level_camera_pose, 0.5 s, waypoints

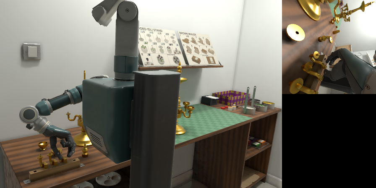R -297 467 890, 35 87 -35, 76 -4 65, 21, tips 15 29 124, 23 65 125, 6 64 125, -10 40 66, -21 39 60. Base. Camera 534, 1 21 98, 100 -5 0
R426617473535587465576496565021t500500500i500500500m500500500r500500500l500500500 B500500500

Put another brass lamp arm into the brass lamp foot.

R425620473535587465576496565001t502522493i499489497m500489496r500500498l501500497
